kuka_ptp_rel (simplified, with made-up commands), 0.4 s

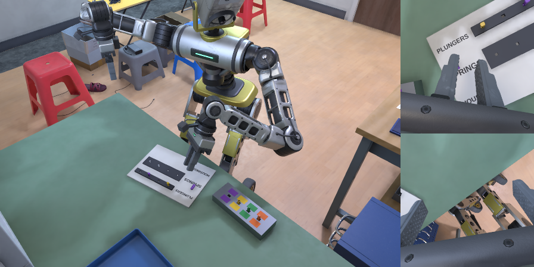R joints 124 66 -89 118 -62 111 -80, 326 -271 257, 0 0 -100, -68 -74 0, 110. L joints 49 37 -42 122 -133 99 14, 468 140 92, 49 -15 -86, -63 -74 -22, 22. Torso joints 303. Base. Camera 1056 518 879, -64 -36 -68, -49 87 -1

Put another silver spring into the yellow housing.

L: PTP_REL {A1 15.78, A2 -10.36, A3 -15.56, A4 -15.30, A5 12.28, A6 4.07, A7 -0.22}
